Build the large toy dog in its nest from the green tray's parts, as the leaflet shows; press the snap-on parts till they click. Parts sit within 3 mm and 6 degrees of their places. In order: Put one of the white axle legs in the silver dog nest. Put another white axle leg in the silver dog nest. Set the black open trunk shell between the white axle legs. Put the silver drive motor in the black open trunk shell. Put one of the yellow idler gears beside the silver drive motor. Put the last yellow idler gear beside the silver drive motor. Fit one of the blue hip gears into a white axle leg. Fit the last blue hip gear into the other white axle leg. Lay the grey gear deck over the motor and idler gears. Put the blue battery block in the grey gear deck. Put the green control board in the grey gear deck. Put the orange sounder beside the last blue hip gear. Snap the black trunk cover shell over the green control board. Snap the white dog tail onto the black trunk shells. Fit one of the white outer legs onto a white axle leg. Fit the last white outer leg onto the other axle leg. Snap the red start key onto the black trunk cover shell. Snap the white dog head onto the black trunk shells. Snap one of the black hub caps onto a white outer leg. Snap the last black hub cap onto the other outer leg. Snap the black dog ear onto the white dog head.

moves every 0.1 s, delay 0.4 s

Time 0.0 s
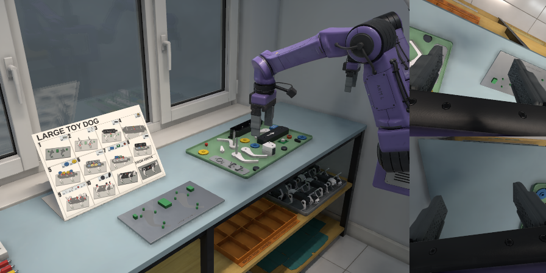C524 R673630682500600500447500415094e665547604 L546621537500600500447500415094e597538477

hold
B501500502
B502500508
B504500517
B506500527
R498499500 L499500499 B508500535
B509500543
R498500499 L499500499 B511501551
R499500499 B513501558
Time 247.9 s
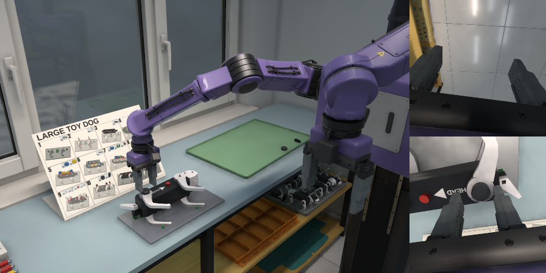C524 R451657508500600500429500430043e524562500 L557597399500600500560500420094e631513425

R562500564e508472512
R563500564e504474517
R563500563501500499515e501476522
R564500562e498478527
R564500562501499500500e496480531
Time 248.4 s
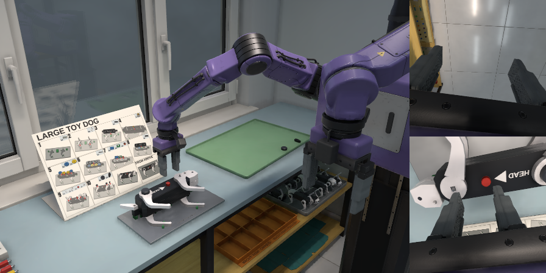C524 R470655529499600500429499430043e530549500 L557597399500600500560500420094e631513425

R565500561e494483536
R565500561e491486541
R566501560e490490546
R566501560e489493550
R567501560500499499500e489497554
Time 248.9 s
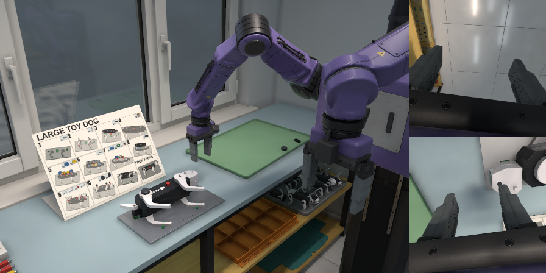C524 R496655555499600500429499429058e531538510 L557597399500600500560500420094e631513425

R567500559e490502557
R568500559e491506559
R569500558e493511561
R569500558e495516563
R570501557e498521565
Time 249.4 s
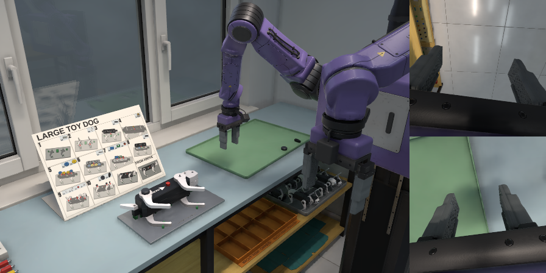C524 R524655581499600500430499428058e527533530 L557597399500600501560500420094e631513425

R570505557e502527568
R571511556501499499500e507534571
R569523555e513544574
R566534551
R554542541
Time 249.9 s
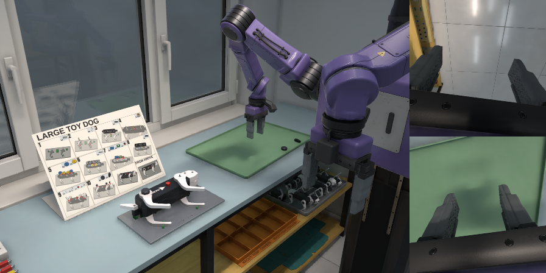C524 R552655605499600499431499428058e525538557 L557597399500600501560500420094e631514425

R540542530
R523533517
R511521509
hold
hold
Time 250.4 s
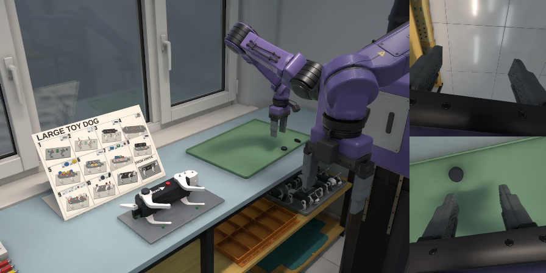C524 R580665626500600498431499428058e530556587 L557596399500600500560500420094e631513425

R500501501501500500500
hold
hold
hold
R502503498500499500479
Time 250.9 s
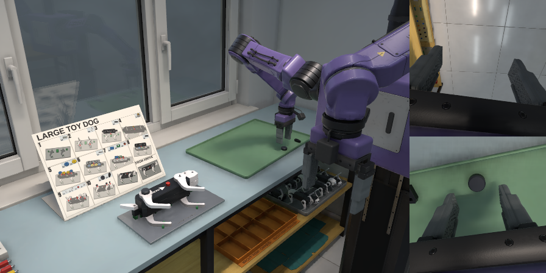C524 R586674630500600499431500427058e534565594 L557597399500600500560500420094e631513425

R503508497
R504517496
R503523497
R502523497
R501517499
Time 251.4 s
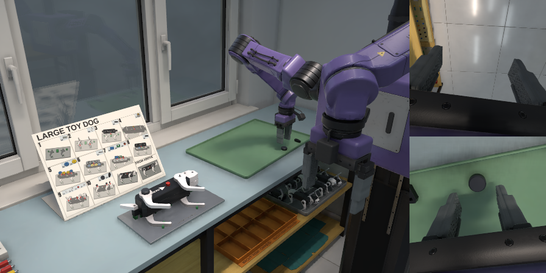C524 R586675630500600500432500427037e534565594 L557597399500600500560500420094e631513425

hold
R500504500
hold
R500500500500500500463
hold
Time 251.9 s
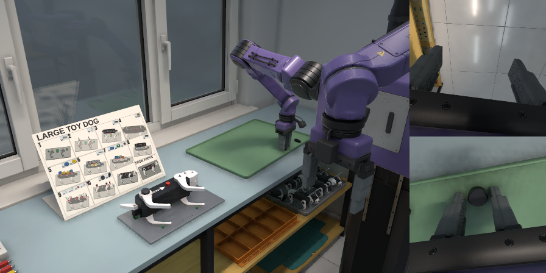C524 R587683629500600500432500427037e536570596 L557596399500600500560500420094e631513425

hold
R501500500
hold
hold
hold
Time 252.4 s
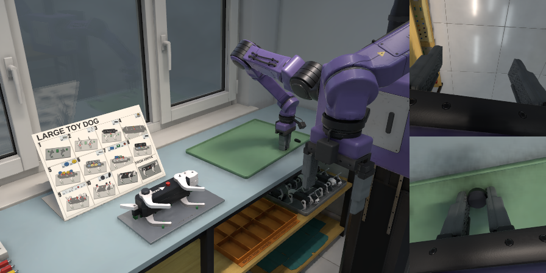C524 R587684629500600500432500427027e536570597 L557597399500600500560500420094e631513425

R500494500
R498488499
R492478495
R483473489
R466474479
R451480470500501500500
R439483461
R433484456
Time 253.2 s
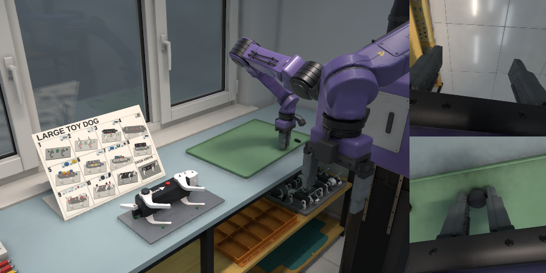C524 R586679628500600500432500427027e535568595 L557596399500600500560500420094e631513425

R431483453
R431483451
R432483450
R433483448499501500500
R434483447
